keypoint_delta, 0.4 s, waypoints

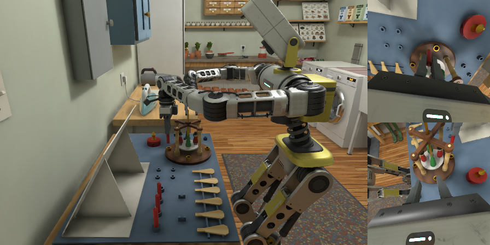R 37 400 1193, 1 71 -71, -100 0 -1, 39. L -72 424 1024, 1 100 0, 9 0 100, 13. Base. Camera 562, 0 35 94, 100 0 0

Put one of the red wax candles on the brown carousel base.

R500500500 L502524529495499489502499513 B500500500
